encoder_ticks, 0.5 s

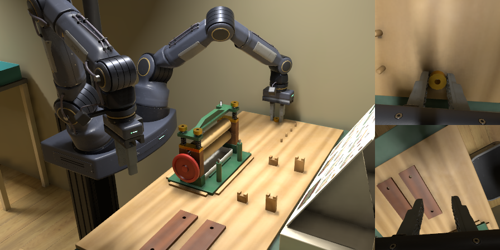R joints -11 14 -34 94 -12 68 -85, 417 -384 217, 0 1 -100, -92 39 0, 41. L joints -11 58 -67 86 44 55 32, 478 429 27, -1 0 -100, -100 1 1, 25. Torso joints 553. Base. Camera 995 -989 691, -50 76 -42, 84 54 -5
1920,2203,1665,3114,1915,2821,1085,41,1924,2711,1287,3027,2546,2679,2407,25,553,0,0,2048

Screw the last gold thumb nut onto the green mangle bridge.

1904,2197,1683,3128,1902,2818,1060,41,1892,2679,1260,3030,2517,2711,2425,12,553,0,0,2048
